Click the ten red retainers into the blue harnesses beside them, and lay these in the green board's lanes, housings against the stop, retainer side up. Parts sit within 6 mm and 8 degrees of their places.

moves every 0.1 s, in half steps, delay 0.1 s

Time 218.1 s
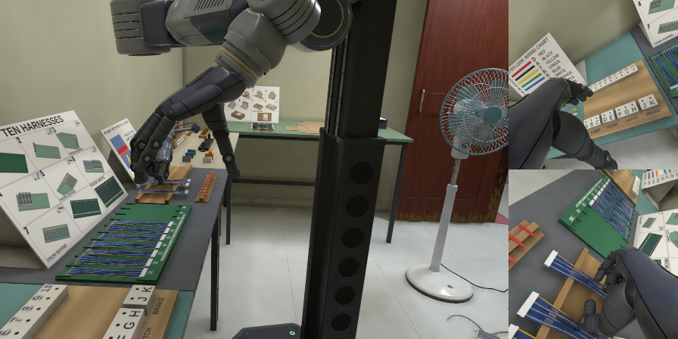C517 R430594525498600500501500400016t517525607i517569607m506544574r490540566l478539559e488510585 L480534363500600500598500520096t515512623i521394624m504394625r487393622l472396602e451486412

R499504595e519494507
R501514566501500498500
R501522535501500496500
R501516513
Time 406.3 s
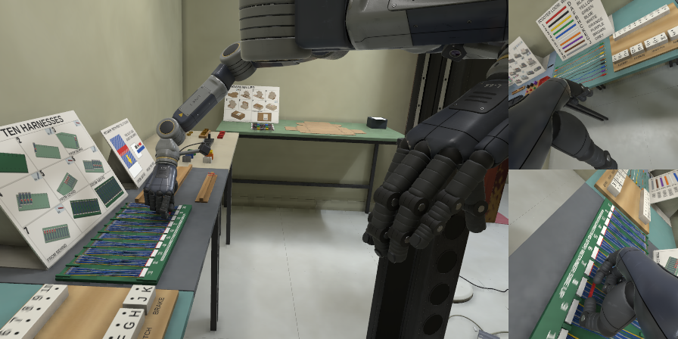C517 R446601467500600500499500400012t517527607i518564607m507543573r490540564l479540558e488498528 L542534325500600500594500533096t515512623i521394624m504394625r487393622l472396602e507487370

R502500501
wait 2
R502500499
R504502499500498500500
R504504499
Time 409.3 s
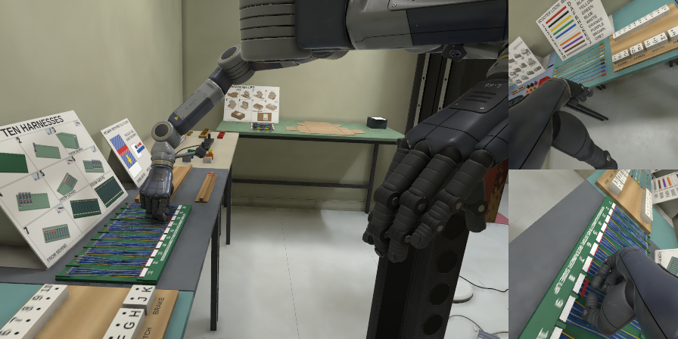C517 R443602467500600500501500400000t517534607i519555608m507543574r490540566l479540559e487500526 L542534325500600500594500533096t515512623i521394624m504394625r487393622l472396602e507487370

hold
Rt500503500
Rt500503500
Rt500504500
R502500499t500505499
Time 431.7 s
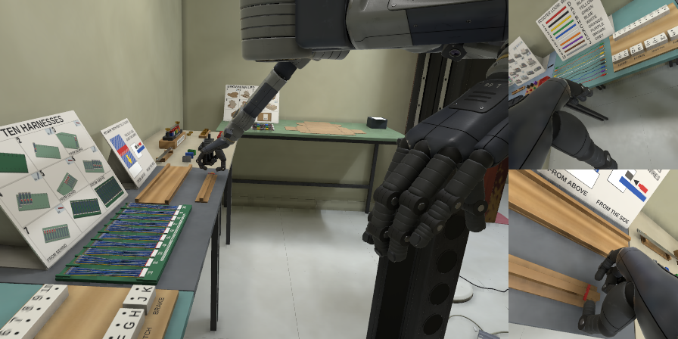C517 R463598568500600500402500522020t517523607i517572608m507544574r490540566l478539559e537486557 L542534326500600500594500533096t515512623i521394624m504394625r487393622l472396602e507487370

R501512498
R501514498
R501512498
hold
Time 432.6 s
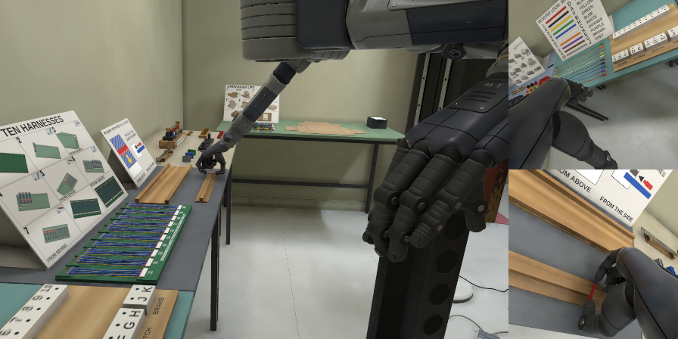C517 R463601568500600500402500521018t517524607i517570608m507544574r490540566l478539559e536490557 L542534326500600500594500533096t515512623i521394624m504394625r487393622l472396602e507487370

Ri500495500
Ri500495500
Rt500501500
Rt500497499i500499499
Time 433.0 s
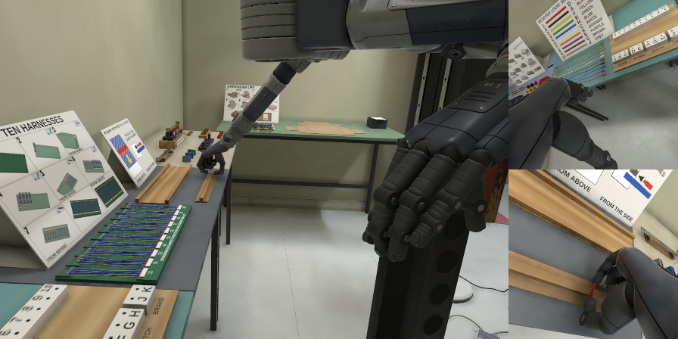C517 R463601568500600500402500522012t517527607i517565608m507544574r490540566l478539559e536490557 L542534326500600500594500533096t515512623i521394624m504394625r487393622l472396602e507487371

Rm500500499r500500499
Rt500500499i500498499l501500499
hold
Rm500500499r500500499
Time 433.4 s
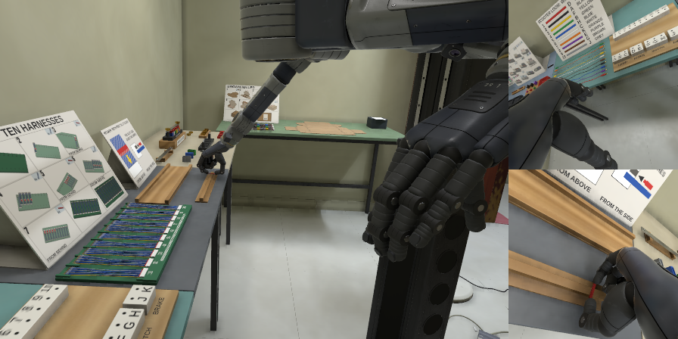C517 R463601568500600500402500521013t517526606i518564607m507544573r490540565l479539559e536490557 L542534326500600500594500533096t515512623i521394624m504394625r487393622l472396602e507487371

Rt500500501i500499500m500500501r500500501l500500501
Rm499500500r500501500
Rl500501500
Rm500500499r500500499
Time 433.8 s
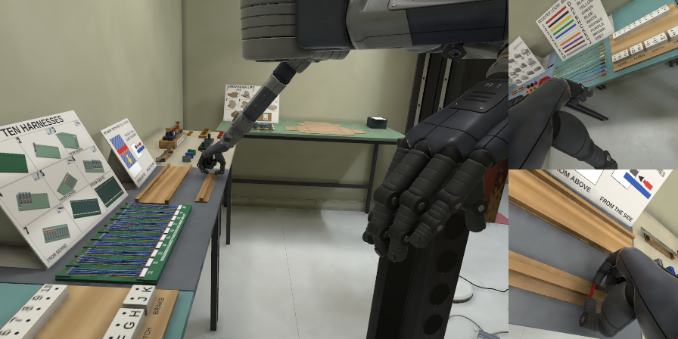C517 R463601568500600500402500521012t517526607i518563608m506544573r490541565l479540559e536490557 L542534326500600500594500533096t515512623i521394624m504394625r487393622l472396602e507487371

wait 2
R502496501
Rt500500499i500501500
R502496499t500501500i500499500
R502490494500496500500t500501500l500500499
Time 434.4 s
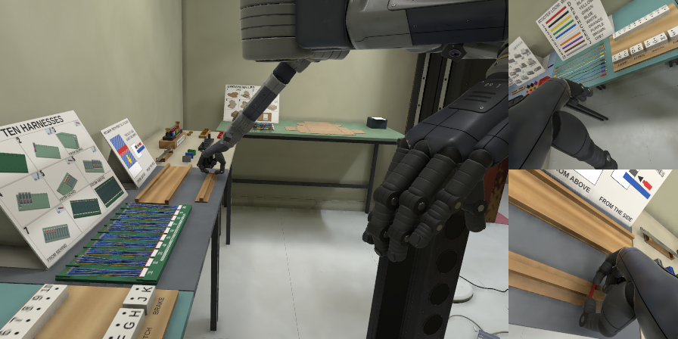C517 R463601568500600500402500521013t517526606i518564608m506544572r490540565l479540559e536489557 L542534326500600500594500533096t515512623i521394624m504394625r487393622l472396602e507487371

R499480487500492500500
R497480474500486500500
R492488461500476500500
R489496447500468500500
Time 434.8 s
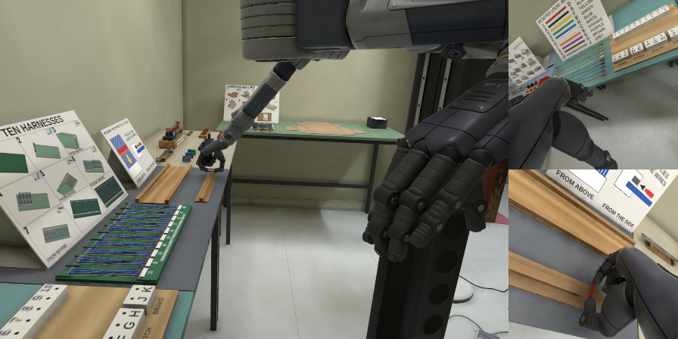C517 R462598564500600500401500513012t517526607i518563608m506544572r490540565l479540558e536487557 L543534326500600500594500533096t515512623i521394624m504394625r487393622l472396602e507487370

R489500441500464500500
R487498439499462502500
R488498437499462502500e494516498
R488498437500462500500e490512497
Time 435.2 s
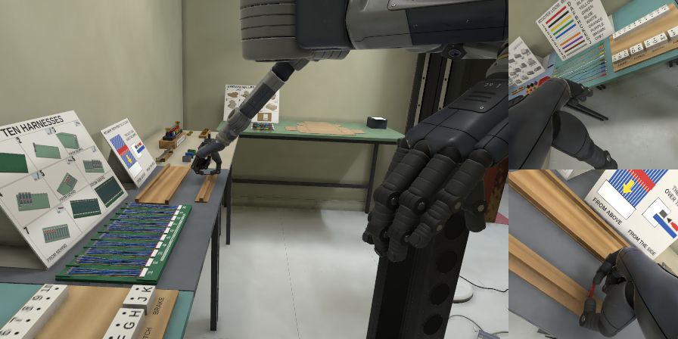C517 R459598552500600500401500486012t517526607i518563608m506544572r490540565l479540558e535489557 L542534326500600500594500533096t515512623i521394624m504394625r487393622l472396602e507487371

R487498439500462500500e480510497
R487498439500462500500e474506495
R488498437500462500500e472508495
R487498439500464500500
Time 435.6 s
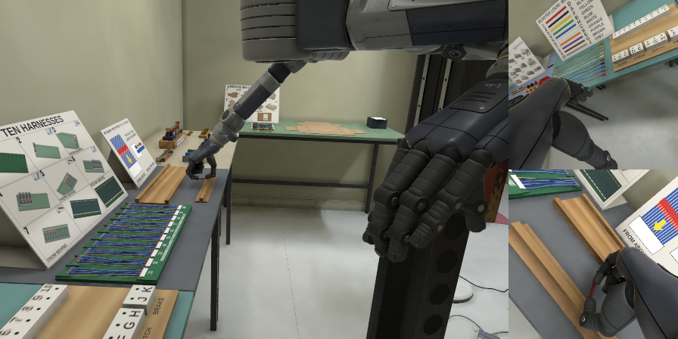C517 R456598538500600501409500458012t517526607i518563608m506544572r490540565l479540558e530490556 L542534326500600500594500534096t515512623i521394624m504394625r487393622l472396602e507487370

R489498439498464499500
R487498439498462499500
R487498439499462502500
R487498439499462502500
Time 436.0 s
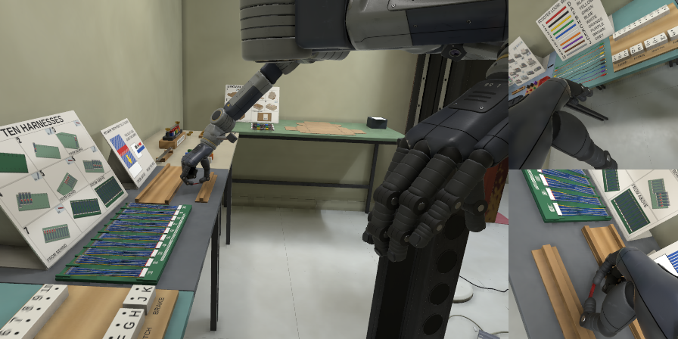C517 R453598524500600500425500434012t517526607i518563608m506544572r490540565l479540558e523492554 L542534326500600500594500533096t515512623i521394624m504394625r487393622l472396602e507487370

R489498439500462500500
R488498437500462500500
R488498437500464500500
R487498439500464500500
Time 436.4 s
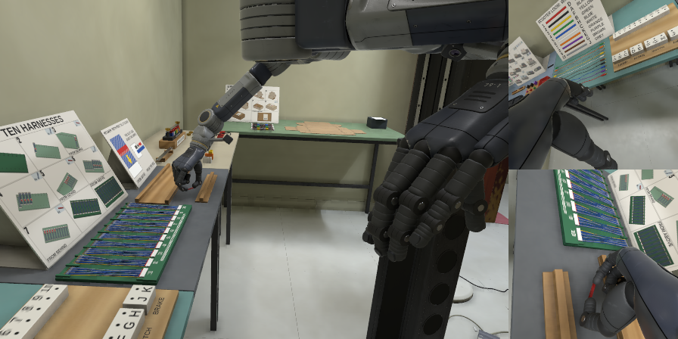C517 R451598511500600500447500415012t517526607i518563608m506544572r490540565l479540558e513493550 L542534326500600500594500533096t515512623i521394624m504394625r487393622l472396602e507487370

R487498439500462500500
R487498439500462500500
R487498439500462500500
R489498441500464500500
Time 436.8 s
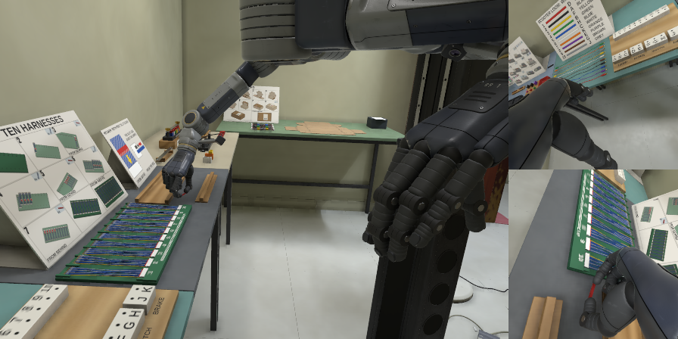C517 R448598497500600500474500403012t517526607i518563608m506544572r490540565l479540558e503495543 L542534325500600500594500533096t515512623i521394624m504394625r487393622l472396602e507487370

R490498444500466500500
R493504457499474502500
R497516472499484502500
R500518485500492500500
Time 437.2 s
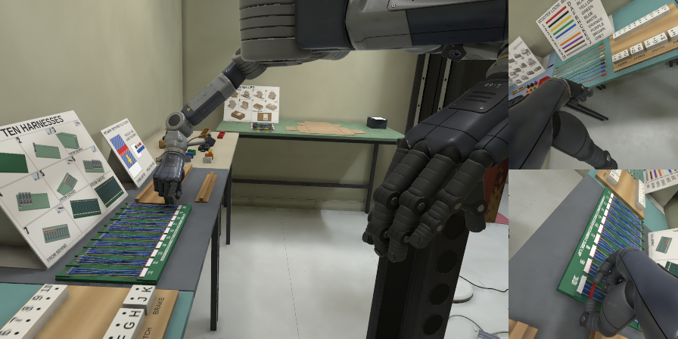C517 R446599487500600500496500400012t517526607i518563608m506544572r490540565l479540558e495498537 L542534325500600500594500533096t515512623i521394624m504394625r487393622l472396602e507487370

hold
hold
hold
R502500499
R504502499500502500500
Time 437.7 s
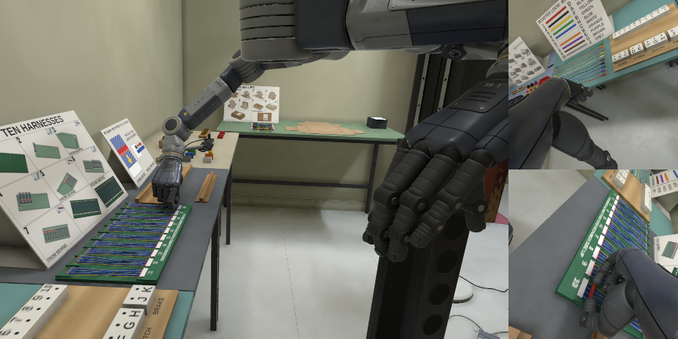C517 R446601486500600500498500400012t517526607i518563608m506544572r490540565l479540558e495499536 L543534325500600500594500533096t515512623i521394624m504394625r487393622l472396602e507487370

R504504499500504500500
R506504502
R504502499500502500500
R502498499
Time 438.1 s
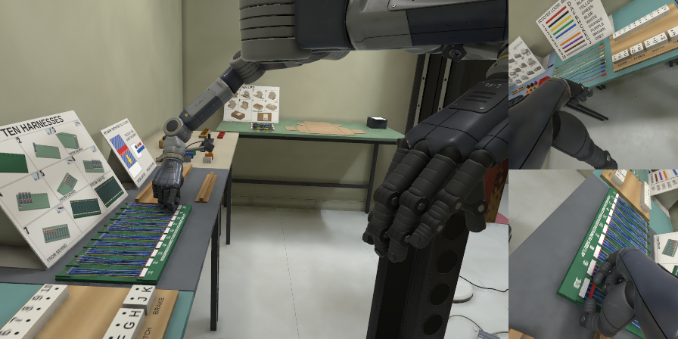C517 R446602486500600500496500400012t517526607i518563608m506544572r490540565l479540558e495500536 L542534325500600500594500533096t515512623i521394624m504394625r487393622l472396602e507487370

hold
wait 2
Ri500499500
Rt500499500i500501500
Rt500498500i500502500
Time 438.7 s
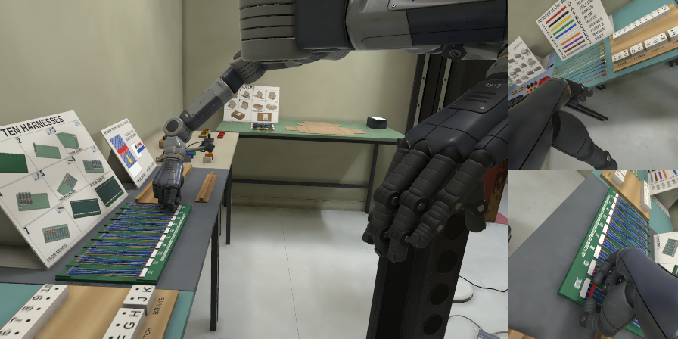C517 R446602486500600500496500400012t517526607i518563608m506544572r490540565l479540558e495499536 L542534325500600500594500533096t515512623i521394624m504394625r487393622l472396602e507487370

hold
Rt500501500i499503500m500500501l500500501
Rr500500501
Ri500502500m500500501
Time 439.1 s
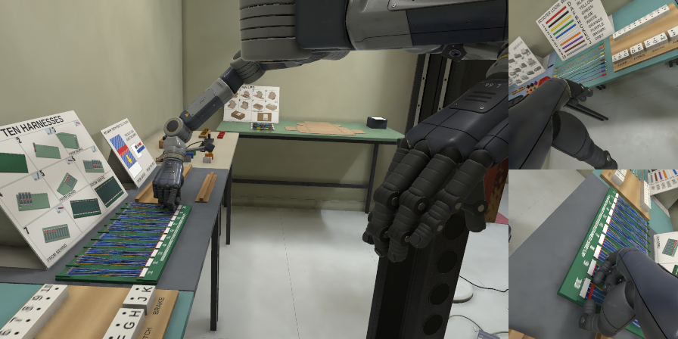C517 R446602486500600500496500400014t517525607i517566608m506544573r490540565l478540558e495499536 L542534325500600500594500533096t515512623i521394624m504394625r487393622l472396602e507487370

R500498500m500500501l500499501
R492496500r500500501
R484496500
R487498501
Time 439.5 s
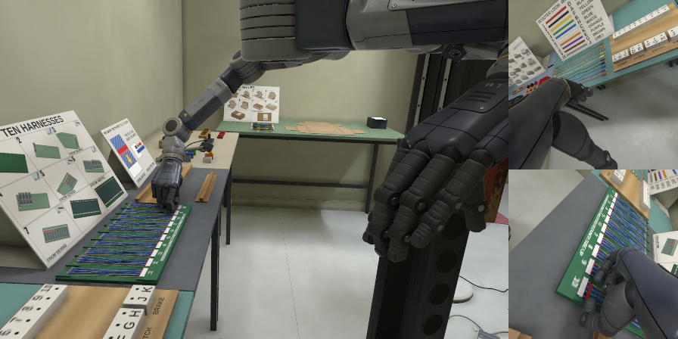C517 R444602486500600500496500400014t517526607i517568608m506544574r490540566l478539559e494500535 L543534325500600500594500533096t515512623i521394624m504394625r487393622l472396602e507487370

hold
hold
hold
R502500501t500505500i500495500
R500500500
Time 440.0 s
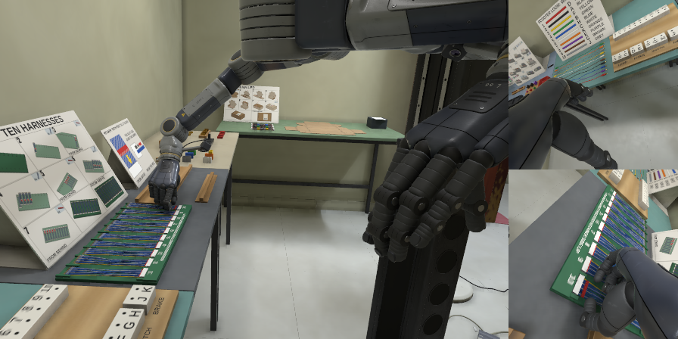C517 R443602486500600500496500400012t517527607i517567608m506544574r490540566l478539559e494500534 L543534325500600500594500533096t515512623i521394624m504394625r487393622l472396602e507487370

R500500500i501495500
Ri501494500
R504500499t501501500
Rt500502500i500494500
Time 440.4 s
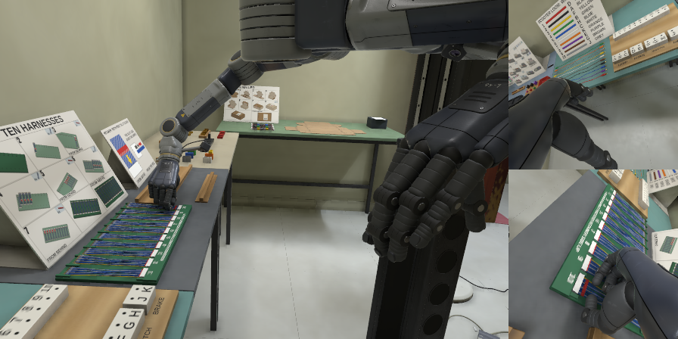C517 R443602486500600500496500400005t517532607i518559608m506544574r490540566l478539559e494500534 L542534325500600500594500533096t515512623i521394624m504394625r487393622l472396602e507487370

R506500500t500503500i500494500
R506500500t500504500i501494500
R509498498t500504499i501495499
R511498499t500503499
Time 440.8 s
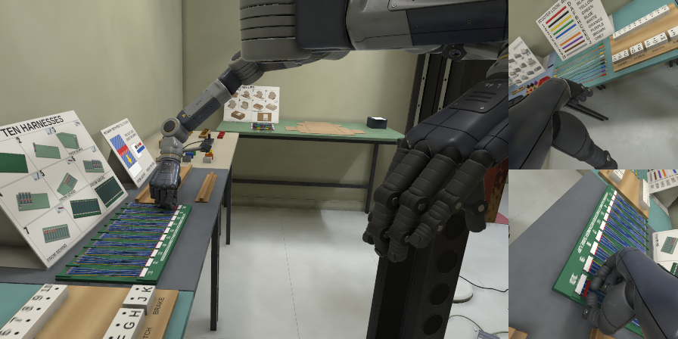C517 R444602486500600500496500400000t517536607i519552608m506544574r490540566l478539559e494500535 L542534325500600500594500533096t515512623i521394624m504394625r487393622l472396602e507487370

R510498501t500503500
R511498499t500503500
R509498498t500504500
R507498498t500505500
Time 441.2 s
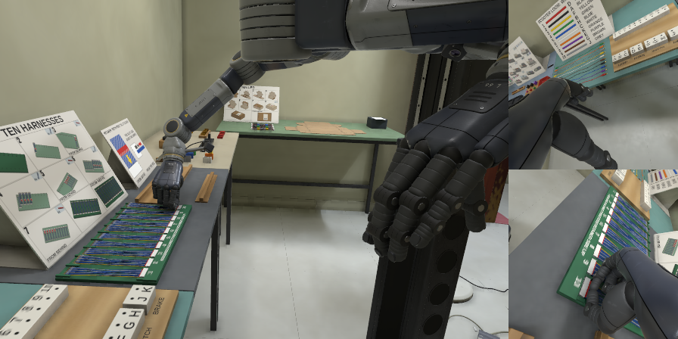C517 R446602486500600500496500400000t517539607i519552608m506544574r490540566l478539559e495500536 L542534325500600500594500533096t515512623i521394624m504394625r487393622l472396602e507487370

R507498496t500501499i500498499
R511498497t501503498i501496498m500500499r500500498l501501499
R515498498t501505496i501493496m500500497r500500497l501501497
R519498497t501506496
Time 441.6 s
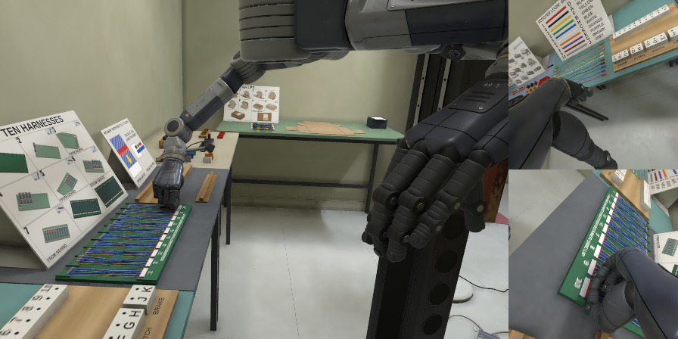C517 R446602486499600500496500400000t517540606i519552608m507544573r490540564l479539558e496499536 L542534325500600500594500533096t515512623i521394624m504394625r487393622l472396602e507487370

R524498496m500500497r500500497l501500497
R526498497t501505497m500500497r500500497
R526498497m500500497r500500497l500500498
R522500496m500500497r500500497l500500498
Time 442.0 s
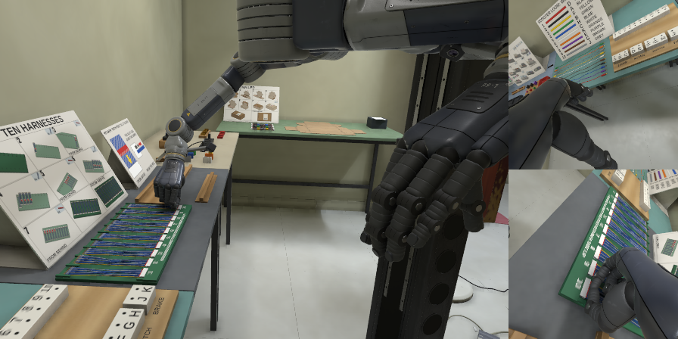C517 R447602486499600500495500400000t517541605i519552608m507544569r491540561l479540555e496498537 L542534325500600500594500534096t515512623i521394624m504394625r487393622l472396602e507487370

R512502495m500500497r500500497l500500498
R501502496m500500497l500501498
R499500498t500501500i500497498m500500497r499501498l500501498
R496498499m500501499r499502499l500501499
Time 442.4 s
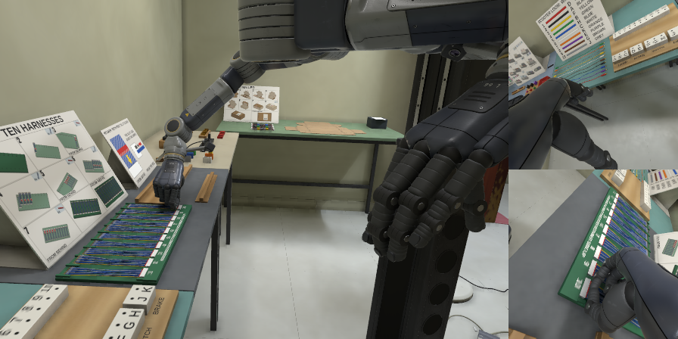C517 R446602486500600500496500400000t517541606i519551608m507544565r490540558l479540552e495499536 L543534326500600500594500534096t515512623i521394624m504394625r487393622l472396602e507487370

R492496500t500500499i500498499m500500501r499502501l500500501
R488496499i501498498m500500502r500501502l500500502
R492498500m500500502r500500502
Rm500500502
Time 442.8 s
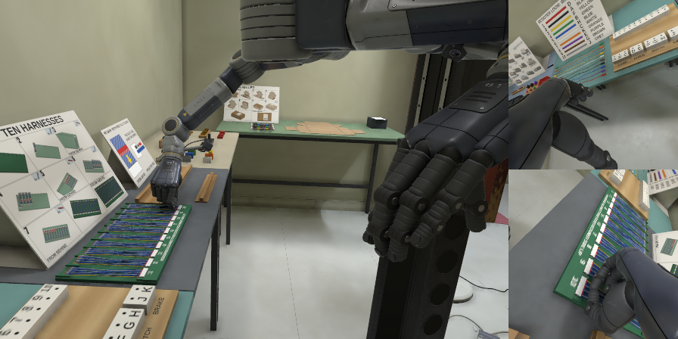C517 R444602486500600500496500400000t517539605i520551607m507544566r490542559l478541554e494500535 L542534325500600500594500533096t515512623i521394624m504394625r487393622l472396602e507487370

Rr500500501l501500501
hold
R502494501i500499500
R499478502t500495502i499506501m500500502r500499501l500499501
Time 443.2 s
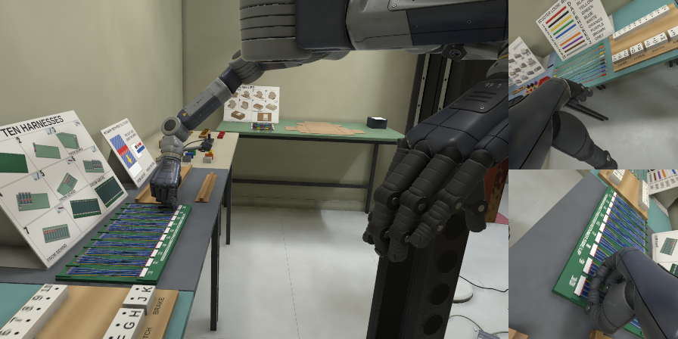C517 R444601486500600500496500400000t517539605i520551607m507544568r490542560l479541555e494499535 L543534325500600500594500533096t515512623i521394624m504394625r487393622l472396602e507487370

R502458507500502500500t499485502i497518501m499500505r500498503l500500502
R516448525500510500500t498479502i497523500m499500506r500499505l500500502
R534446544500518500500t499483500i498519499l500500502
R546444560500522500500t500490499i499510499m500500502r500500502l500500502
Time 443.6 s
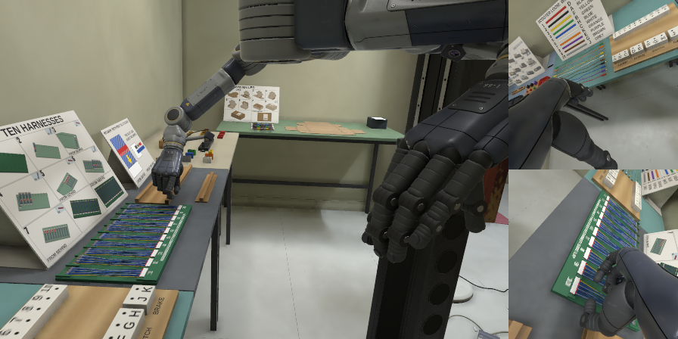C517 R447591491500600500489500401023t516520607i517574608m506544574r490540565l478540557e500490542 L542534325500600500594500533096t515512623i521394624m504394625r487393622l472396602e507487370

R552444568500524500500t500497499r500500501
R552446568500524500500l500500501
R548450561500524500500l500499501
R537460547500518500500
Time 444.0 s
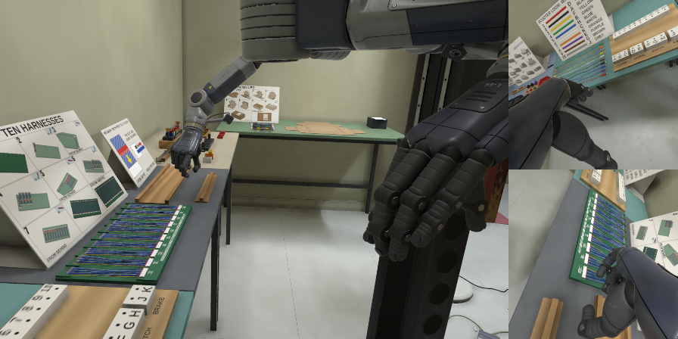C517 R457579506499600500471500404028t516517607i516577607m506544574r490540566l478540559e516478552 L543534326500600500594500534096t515512623i521394624m504394625r487393622l472396602e507487370

R527472532498512499500
R514486516l501500501
hold
hold
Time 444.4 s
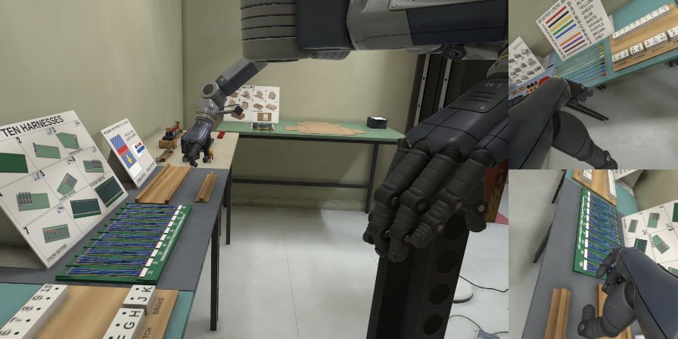C517 R461576511500600499466499406028t516517607i516577607m506544574r490540566l479539560e522475554 L543534325500600500594500533096t515512623i521394624m504394625r487393622l472396602e507487370

hold
R502498499
hold
hold
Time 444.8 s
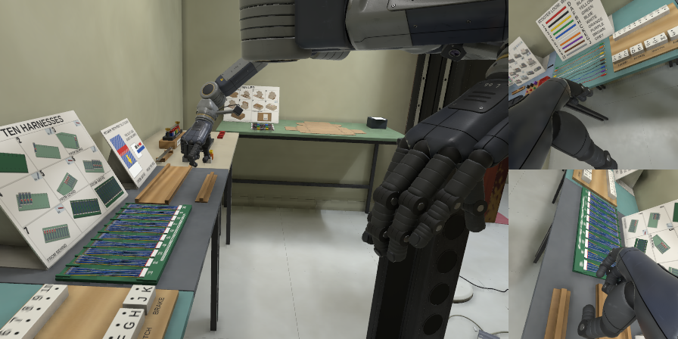C517 R461576511500600499466499406028t516517607i516577607m506544574r490540566l479539560e522475554 L542534325500600500594500533096t515512623i521394624m504394625r487393622l472396602e507487370

hold
hold
hold
hold
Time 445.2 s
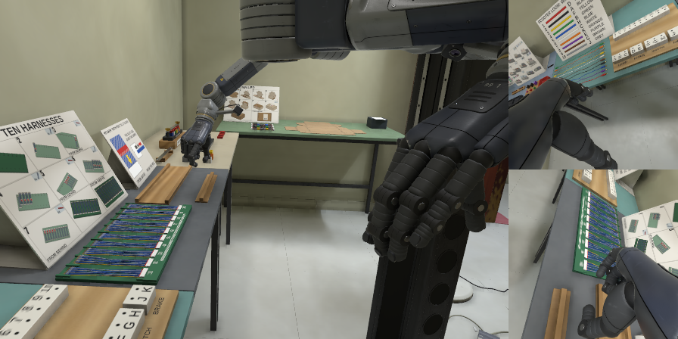C517 R461576511500600499466499406028t516517607i516577607m506544574r490540566l479539560e522475554 L542534326500600500594500533096t515512623i521394624m504394625r487393622l472396602e507487370

done
